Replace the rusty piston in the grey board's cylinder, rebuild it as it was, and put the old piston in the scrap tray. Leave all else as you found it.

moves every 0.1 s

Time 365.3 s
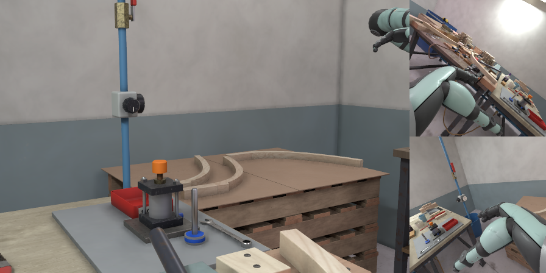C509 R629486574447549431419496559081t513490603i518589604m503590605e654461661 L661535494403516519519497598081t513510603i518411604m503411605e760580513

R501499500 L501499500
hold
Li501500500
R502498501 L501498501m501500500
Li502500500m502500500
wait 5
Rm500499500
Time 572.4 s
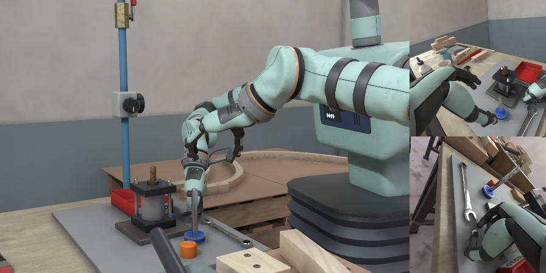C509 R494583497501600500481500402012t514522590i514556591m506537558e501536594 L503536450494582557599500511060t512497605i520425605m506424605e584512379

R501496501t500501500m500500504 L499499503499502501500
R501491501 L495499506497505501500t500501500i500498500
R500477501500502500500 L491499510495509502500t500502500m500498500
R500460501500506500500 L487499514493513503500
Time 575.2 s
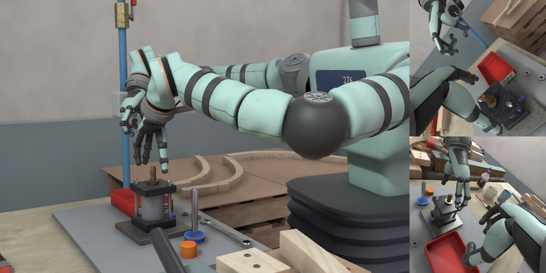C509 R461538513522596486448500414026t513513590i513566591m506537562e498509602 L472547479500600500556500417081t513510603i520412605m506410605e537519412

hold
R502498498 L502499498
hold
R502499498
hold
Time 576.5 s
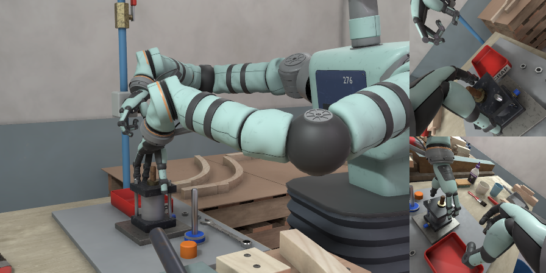C509 R461538513523595479433500425026t513513590i513566591m506537562e500508605 L471558479500600500556500417081t513510603i520412605m506410605e538525413

R501498500498510498500
R501498500499507499500
hold
hold
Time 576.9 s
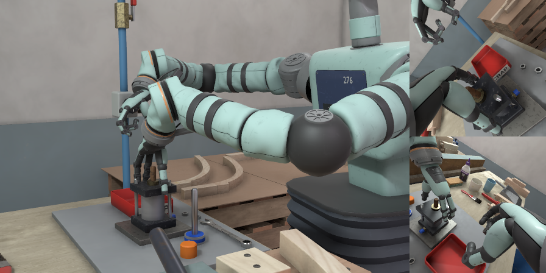C509 R461538513523594475426500433026t513513590i513566591m506537562e500507606 L471558479500600500556500417081t513510603i520412605m506410605e538525413

R502499500500500500500 Lt500498501i500501501m500501500
Lt500491502i500505501m500505500
Lt500491501
R501498499 Lt500496501i500505500m500504500
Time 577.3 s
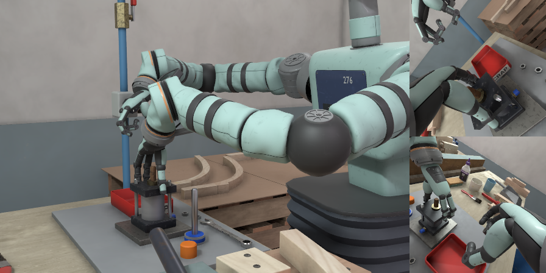C509 R461538513523594475426500433026t513513590i513566591m506537562e500507606 L471558479500600500556500417076t512504604i520417606m506415605e538525413

Lt500497500i500504500m500505500
Lt500501500i500504500
Lt500504499i500502500m500505500
Li500499500m500505500
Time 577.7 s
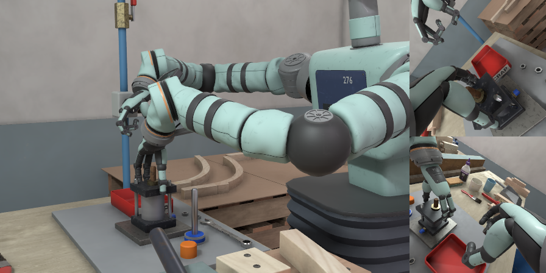C509 R461538513523594475426500433026t513513590i513566591m506537562e500507606 L471558479500600500556500417074t512506604i520420605m505420605e538525413

Lm500505500
Lt500497501i500501500m500501500
Lt500491502i500504501m500502500
Lt500487502i500507501m500505500
Lt500488502m500506500
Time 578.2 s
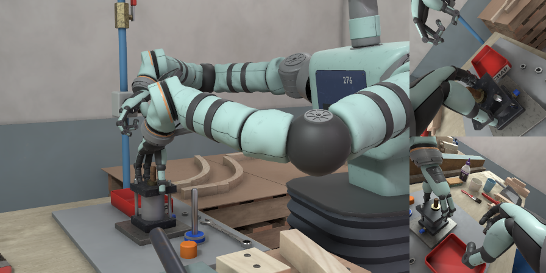C509 R461538513523594475426500433026t513513590i513566591m506537562e500507606 L471558479500600500556500417067t512500606i520421606m506421605e538525413

Li500506500
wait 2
L501492499
L501485499
L501478500
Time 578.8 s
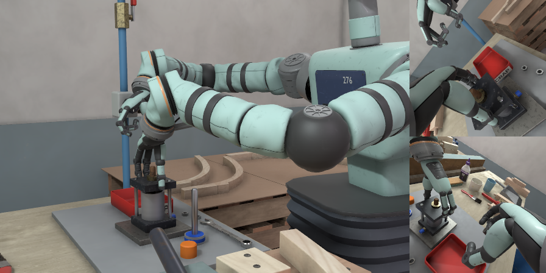C509 R461538513523594475426500433026t513513590i513566591m506537562e500507606 L471554479500600500556500417067t513500606i520421605m506421605e538524413

R502498498t500501500 L502472500
R505499490502498502500t500502500i500497500 L502466500
R508501479504495505500i500498500 L503465497
R511502467506492508500t500501500 L510470485
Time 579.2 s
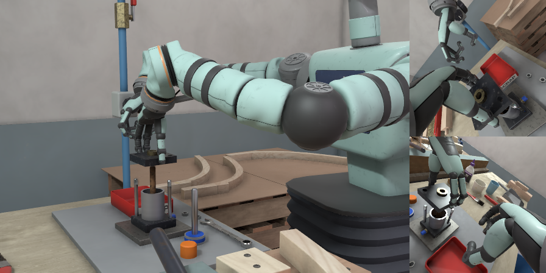C509 R463539507519596480429499429023t513514590i513564591m506537562e498508602 L472541478500600500556500417067t512501606i520421605m506421606e537516412

R514503458507490509500t500503499i500497499m500500499 L518477472
R515503454508489510500t501503500i501497500m499500500 L524488463500500500500
R516503454508489511500t501503500i501495500 L527495459
R516504457508490510500t501503501m500500501 L527498458
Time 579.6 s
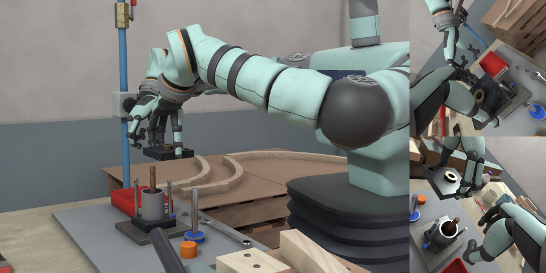C509 R468542487507600494442499418018t514517590i514560591m505537562e491508584 L482537462499600500556501417067t512501606i520421605m506421606e546513399

R514506462507491509500 L527499458
R508509477504494506500t500499500 L528499459e534504475
R504511492t500502499i500497499m500500499 L527499459
R501507500t500499500i499500500m499500500 L527499460
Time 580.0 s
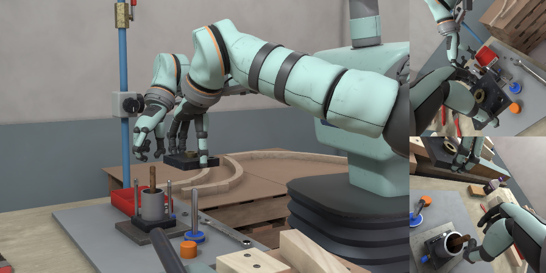C509 R471546478500600500448500415015t514519590i514557591m505537562e488510572 L493537443499600500556501417067t512501606i520421605m506421606e562514388

R501502502t500502499i500498499m500500499 L526498461
Rt500501500i500502501m500500501 L522498467
L517499475
L510500487
